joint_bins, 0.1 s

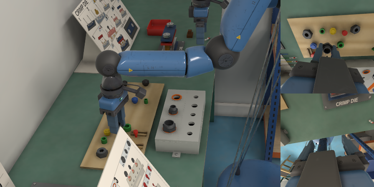R joints -14 -16 130 0 -114 14, 315 -159 130, 0 0 -100, 0 -100 0, 94. L joints 15 18 79 0 -97 -28, 530 333 58, 0 0 -100, -23 -97 0, 31. Torso joints 810. Base. Camera 181 1307 857, 22 -80 -55, -97 -21 -8

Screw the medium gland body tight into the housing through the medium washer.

128 128 128 128 128 128 255 125 123 141 127 121 145 0 128 128 128 128
